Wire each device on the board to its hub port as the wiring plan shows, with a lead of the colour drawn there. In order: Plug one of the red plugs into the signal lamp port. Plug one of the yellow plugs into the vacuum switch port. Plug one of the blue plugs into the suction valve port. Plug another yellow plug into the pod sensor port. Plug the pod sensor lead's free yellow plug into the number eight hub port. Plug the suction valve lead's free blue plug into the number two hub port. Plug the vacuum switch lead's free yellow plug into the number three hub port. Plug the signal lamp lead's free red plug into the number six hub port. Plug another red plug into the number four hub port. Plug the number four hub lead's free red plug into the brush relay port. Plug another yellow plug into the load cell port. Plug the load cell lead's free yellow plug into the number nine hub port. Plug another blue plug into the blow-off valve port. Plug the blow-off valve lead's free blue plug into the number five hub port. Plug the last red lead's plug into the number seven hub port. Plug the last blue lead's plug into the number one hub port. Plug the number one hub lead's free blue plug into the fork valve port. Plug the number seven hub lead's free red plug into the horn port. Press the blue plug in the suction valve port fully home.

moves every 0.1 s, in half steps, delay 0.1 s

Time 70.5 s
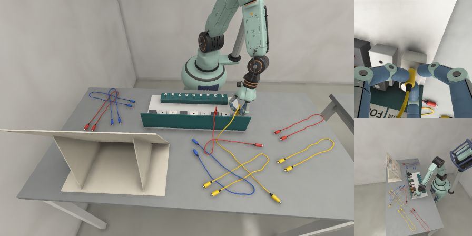C548 R573657396486597481591505459014t500485631i514508642m488508631e559527455

hold
hold
R500502500t500503499m502497499
R500498500502500499500t500501500m501500500
R498490500507502497500t500498500i502501500m498501500
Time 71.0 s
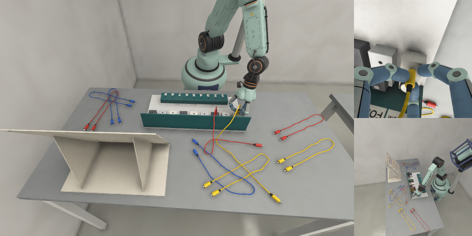C548 R573657397486597481591505459014t500485631i514508642m488508631e559527455

R498480500509502498500t500495500i504502500m496502500
R499472498511500496500t500493501i507504497m494502500
R499472498511500496500t500495501i506503494m495502501
R498484500t500500501i501501493m499500501
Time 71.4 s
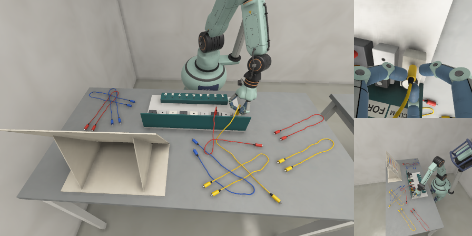C548 R573652396488599488591506459025t500480632i519511640m484510631e557526457

Ri498499495m501499501
Ri497499497
R500500500i498499498
R500500500502500499500t500505500i494497499m504498501
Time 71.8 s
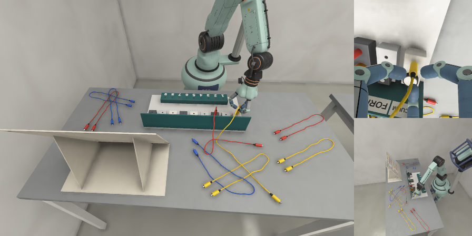C548 R573651397489599489591506459024t500481633i518510634m483510632e557525457

R500500500505500497500m504498500
R500502498505502497500t500504500i495497500m504498500
Rt500504500i495497500m505497500
R500500500500500498500t500504500i495497499
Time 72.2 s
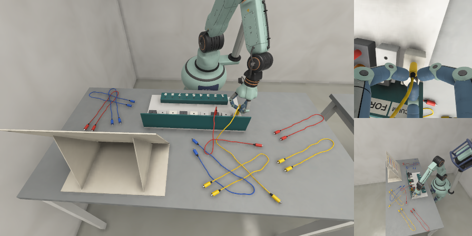C548 R573651397490599492591506459014t500485633i513508633m487508633e557526456

R498502500t500504500i495497499m504497500
R496506499t500505500i495497500m505497500
R497512497t500505500i496497500m505497500
R497514497t500502499i497498498m503498498
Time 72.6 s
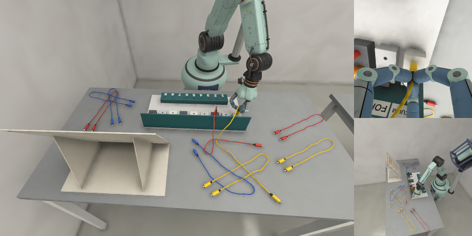C548 R572652396491599492591505459003t500490633i508505633m492505633e557526455

R499518498t500506496i491495493m508495494
R498518500t500509494i487492489m513492490
R498516500t500511493i486492488m514492489
R500512500
